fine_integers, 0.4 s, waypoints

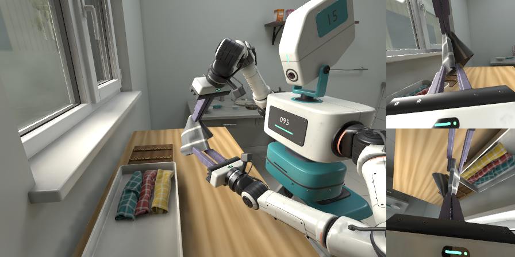R 456 -69 273, 21 -54 -82, 93 37 0, 3. L 450 -49 154, 36 -92 16, -93 -37 0, 30. Base. Camera 633 606 485, -22 -91 -34, -97 24 -1
45594,-6885,27261,14558,21462,-4654,308,45005,-4925,15389,13384,-9120,15735,2988,0,0,0

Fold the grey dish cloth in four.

45595,-6882,27256,14548,21466,-4662,113,45006,-4935,15363,13436,-9089,15679,2188,-58,-5,4
